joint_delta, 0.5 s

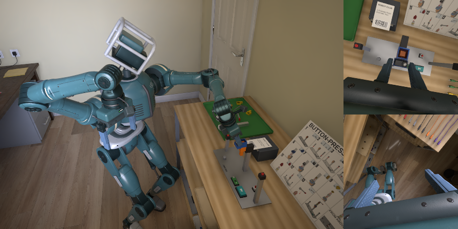R joints 2 132 25 98 -43 105 -156, 328 -351 437, 0 0 -100, 0 -100 0, 110. L joints 101 10 -95 69 -103 97 102, 588 81 222, 29 30 -91, 71 -70 0, 38. Torso joints 345. Base. Camera 824 -741 916, -49 67 -56, 82 57 -4

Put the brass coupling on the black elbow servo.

R499501501500501500501500 L539549536592539545521500
